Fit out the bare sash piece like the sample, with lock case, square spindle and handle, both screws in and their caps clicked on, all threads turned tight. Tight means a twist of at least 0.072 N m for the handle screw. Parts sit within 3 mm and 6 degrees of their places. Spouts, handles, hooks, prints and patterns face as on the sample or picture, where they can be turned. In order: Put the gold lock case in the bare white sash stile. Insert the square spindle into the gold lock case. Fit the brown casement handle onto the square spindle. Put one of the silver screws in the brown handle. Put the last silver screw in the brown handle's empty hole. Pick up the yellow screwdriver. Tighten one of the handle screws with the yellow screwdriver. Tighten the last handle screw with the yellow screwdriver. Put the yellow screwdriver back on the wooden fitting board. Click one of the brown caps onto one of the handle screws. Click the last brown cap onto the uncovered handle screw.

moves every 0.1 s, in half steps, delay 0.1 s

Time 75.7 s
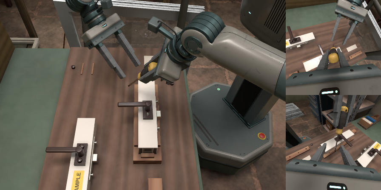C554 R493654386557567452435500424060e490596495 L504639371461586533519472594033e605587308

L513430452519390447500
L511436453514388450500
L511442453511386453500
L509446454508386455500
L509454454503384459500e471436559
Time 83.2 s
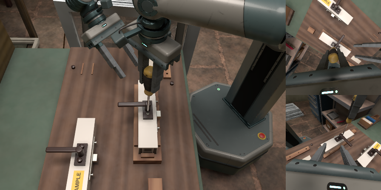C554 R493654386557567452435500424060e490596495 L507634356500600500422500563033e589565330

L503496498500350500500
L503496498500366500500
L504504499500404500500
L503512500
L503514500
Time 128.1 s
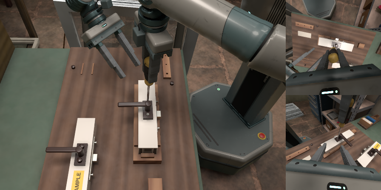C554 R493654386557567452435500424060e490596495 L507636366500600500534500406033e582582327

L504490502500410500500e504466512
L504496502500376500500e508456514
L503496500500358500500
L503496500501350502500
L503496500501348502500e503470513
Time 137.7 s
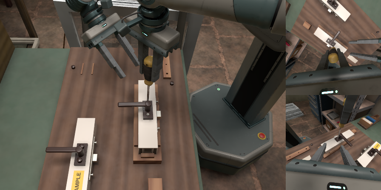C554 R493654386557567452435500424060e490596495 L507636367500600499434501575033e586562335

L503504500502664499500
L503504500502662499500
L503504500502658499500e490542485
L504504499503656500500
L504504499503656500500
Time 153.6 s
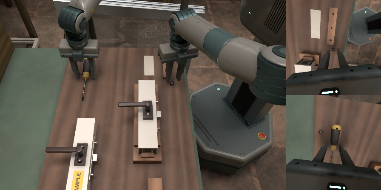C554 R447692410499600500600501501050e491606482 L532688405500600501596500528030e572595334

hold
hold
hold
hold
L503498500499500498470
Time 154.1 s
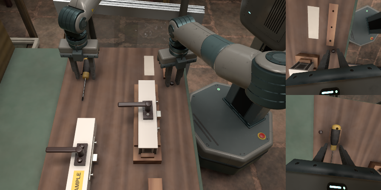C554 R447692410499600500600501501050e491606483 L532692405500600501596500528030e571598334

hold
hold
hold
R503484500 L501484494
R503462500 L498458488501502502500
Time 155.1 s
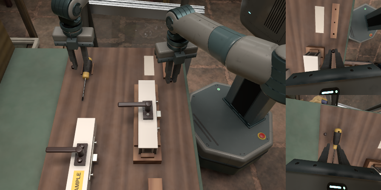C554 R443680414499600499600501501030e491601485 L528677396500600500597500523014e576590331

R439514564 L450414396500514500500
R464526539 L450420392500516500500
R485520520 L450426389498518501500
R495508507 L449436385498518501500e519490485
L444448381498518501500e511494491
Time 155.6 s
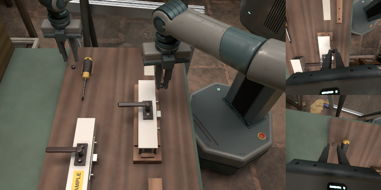C554 R432682424500600500600500502030e490604487 L517661375500600501599500512014e584586324

L447476389498516501500
L456512407498514501500
L472542436498510501500
L486556463
L496548485
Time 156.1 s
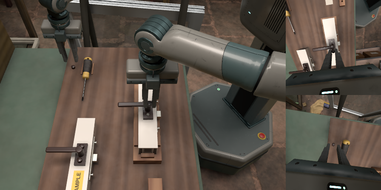C554 R432683424500600500600500502030e490604487 L508660356500600501600500502014e586587321

hold
L501512502
hold
hold
hold
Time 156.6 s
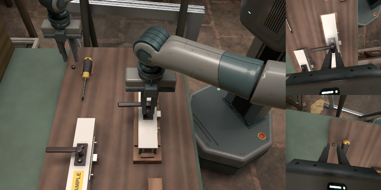C554 R432682424500600500600500502030e490604487 L507665355500600500600500502014e585591321

L503498500
L504500499
L504504499
L504508499
L504510499
L503512500
L503512500
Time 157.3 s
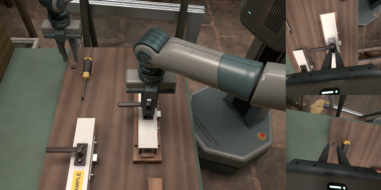C554 R432683424500600500600500502030e490604487 L507667355500600500600500502014e585592320

L503514500
L503514500
L503510500
hold
hold
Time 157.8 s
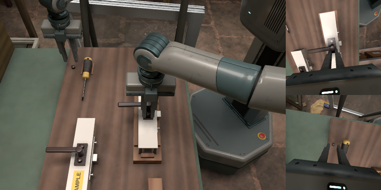C554 R432683424500600500600500502030e490604487 L507670355500600500600500502014e585593320

hold
L503508500
L503514500
L503522500
L503532500
L503540500
L503548500
hold
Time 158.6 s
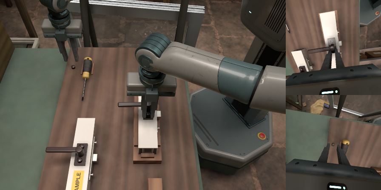C554 R433682425500600500600500502030e490604487 L507670355498600500600502502014e585594320

hold
R499502498
hold
L503548500
hold
L503538500
L503522500
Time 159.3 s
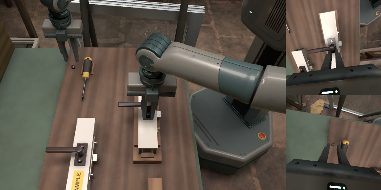C554 R433682425500600500600500502030e490605486 L507670355498600500600502502014e585594320

L503508500
L503498500
L503494500
hold
hold
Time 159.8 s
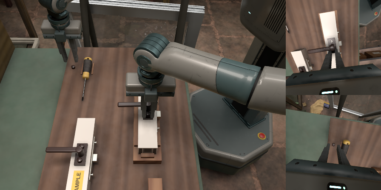C554 R432683424500600500600500502030e490605487 L507670355500600500600500502014e585594320

hold
hold
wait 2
L503492500
L503488500
hold
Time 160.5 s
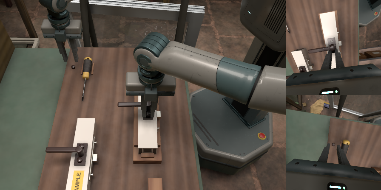C554 R432683424500600500600500502030e490604487 L507669355500600500600500502014e585593320

hold
hold
hold
L501502502
L503506500
L503508500
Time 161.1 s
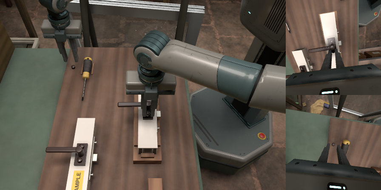C554 R432683424500600500600500502030e490604487 L507668355500600500600500502014e585593320

L503510500
L503510500
L503512500
hold
hold
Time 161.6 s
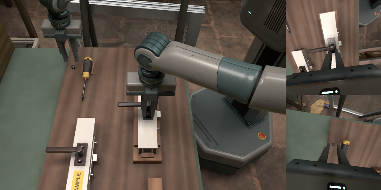C554 R433682425500600500600500502030e490604487 L507669355499600500600501502014e585594320

hold
L503504500
L503496500
L501494502
L500494500
hold
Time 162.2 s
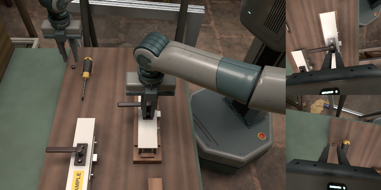C554 R432683424500600500600500502030e490604487 L507669355500600500600500502014e585594320

L503498500
L503502500
L503508500
L503510500e494502505
L503512500
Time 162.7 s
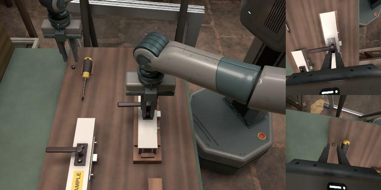C554 R432683425500600500600500502030e490604487 L507670355500600500600500502014e585594320

hold
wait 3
L503502500
L503498500
hold
L503496500
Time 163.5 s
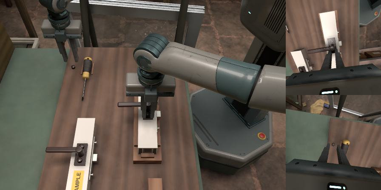C554 R432683424500600500600500502030e490604487 L507670355500600500600500502014e585593320

hold
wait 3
R503518500 L501496502500500500516
R503540500
R504554499
R503552500
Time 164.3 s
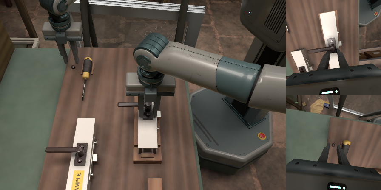C554 R432686424500600500600500502030e490606487 L507670355500600500600500502030e585593320

R503534500 L503500500
hold
hold
hold
hold
R503498500500500500470
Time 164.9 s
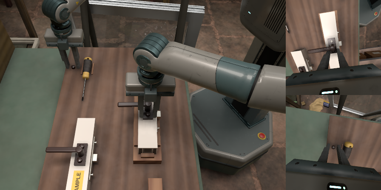C554 R432692424500600500600500502030e490610486 L507670355500600500600500502030e585593320

hold
hold
hold
R504492499 L503494500
R512468496 L503472500
R524438486 L506446501
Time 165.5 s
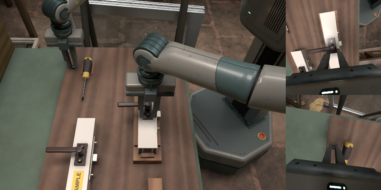C554 R432692424500600500600500502013e490610486 L507670355500600500600500502030e585593320

R549414466e506446495 L520424499
R574406446e509438485 L543416496
R598412430e511440478 L588434491
R608422421e513446469 L628460487
R615432416 L657488485
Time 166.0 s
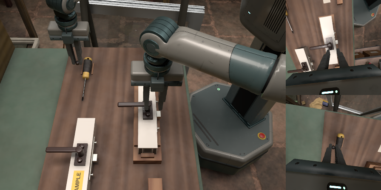C554 R442678417499600500600501502013e491599487 L513657355500600500600500502030e590586318

R618438414 L670506485
R619444412 L672516485e627504432
R619448412 L668520486
R621454411 L645518489
R621458411 L612512493
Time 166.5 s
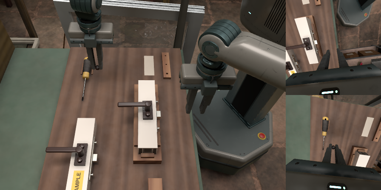C554 R465665399499600501600501502013e494589479 L545658351499600500600501502030e615585304

R621464408 L572506497500500497500
R621468408e536474417
R621474408e541476416
R621482411
R614502419
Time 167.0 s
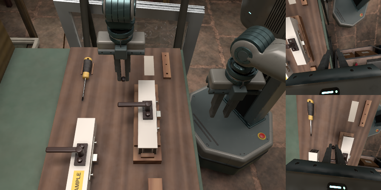C554 R489658380500600501600500502013e501583464 L559659350500600500600500502030e627586299

R599520429
R568540454
R535548477
R513538494
hold
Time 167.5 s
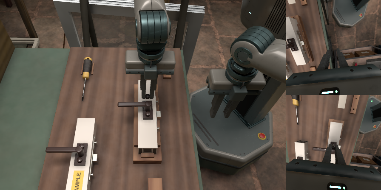C554 R507663367500600501600500502013e507584451 L560659350500600500600500502030e627586299

hold
hold
hold
hold
hold
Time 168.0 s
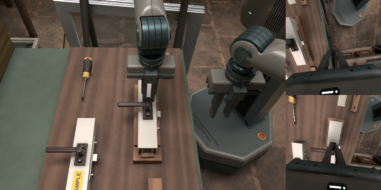C554 R507665367500600500600500502013e506586451 L559659350500600500600500502030e627586299

hold
R499500506 L499498506
R498498507
hold
R498498504
L500498503
hold
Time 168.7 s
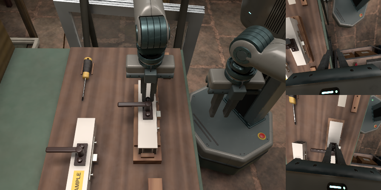C554 R507665367500600500600500502013e506586452 L559659350500600500600500502030e627586299

hold
R502500503
R500502503
R500506503
R500510503
R502512503
R502514503
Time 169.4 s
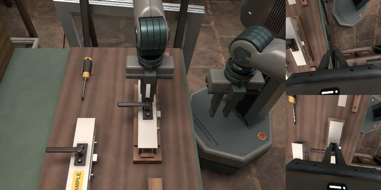C554 R507666367500600500600500502013e506586451 L559659350500600500600500502030e627586299

R502514503
R501514502
R500510503
hold
hold
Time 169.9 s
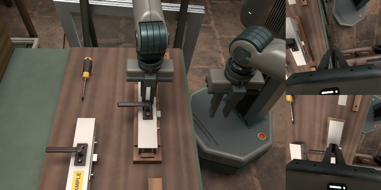C554 R507670367500600500600500502013e506588451 L559659350500600500600500502030e627586299

hold
R502506503
R502510503
R502512503
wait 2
R501504504
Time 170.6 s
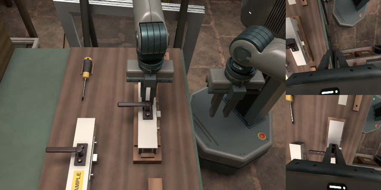C554 R507670367500600500600500502013e505588451 L559659350500600500600500502030e626586299

R501500504
R501498504
hold
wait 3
R502496503500500500516
hold
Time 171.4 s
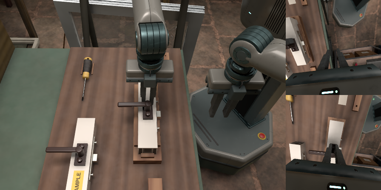C554 R507670367500600500600500502013e505588451 L559659350500600500600500502030e627586299

hold
hold
R500488503
R500468503
R501444504500500500531
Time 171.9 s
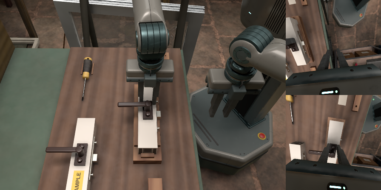C554 R507670367500600500600500502029e505588451 L559659350500600500600500502030e627586299

R501426507
R500416523
R500404548e498442545
R501402576
R502404596
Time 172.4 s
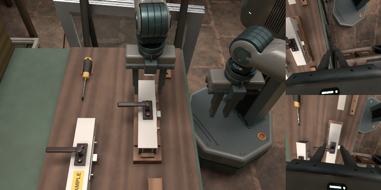C554 R507656370500600500600500502060e506580455 L559659350500600500600500502030e627586299

R502418596
R501436578
R502458554
R501476530
hold
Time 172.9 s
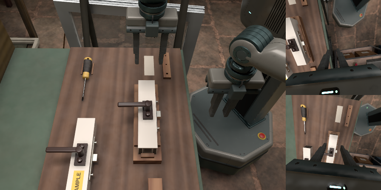C554 R507641386500600500600500502060e504570471 L559659350500600500600500502030e627586299

hold
hold
hold
hold
hold
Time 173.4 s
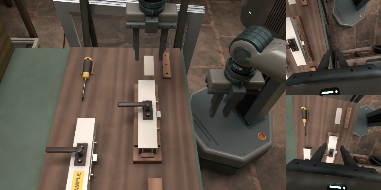C554 R507639387500600500600500502060e503569472 L559659350500600500600500502030e627586299

hold
hold
hold
hold
hold
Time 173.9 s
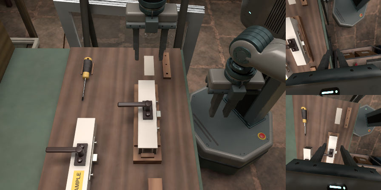C554 R507639387500600500600500502060e503569472 L559659350500600500600500502030e627586299

done
